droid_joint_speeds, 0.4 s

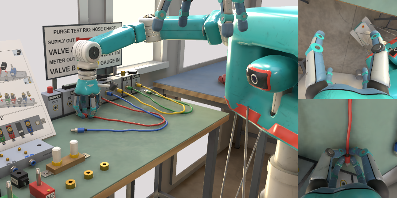R joints 63 69 -68 87 87 -77 15, 502 -402 13, 1 0 -100, 96 28 1, 18, tips 0 -14 123, 14 0 123, 0 17 124, -17 0 124. L joints 125 58 -83 98 -53 97 -22, 392 148 357, 0 0 -100, 0 -100 0, 126, tips 0 73 123, 73 0 123, 0 -73 123, -73 0 123. Torso joints 386. Base. Camera 624 591 392, -31 -90 -31, -95 31 3

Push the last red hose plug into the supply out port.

[0.00, 0.00, 0.00, 0.01, 0.00, 0.00, 0.00, 1.00, 0.000, 0.044, -0.026, -0.056, 0.000, -0.040, 0.000, -0.056, -0.042, 0.056, 0.000, -0.042, 0.00, 0.00, 0.00, 0.00, 0.00, 0.00, 0.00, 0.00, 0.000, 0.000, 0.000, 0.000, 0.000, 0.000, 0.000, 0.000, 0.000, 0.000, 0.000, 0.000, 0.000, 0.000, 0.000, 0.000]
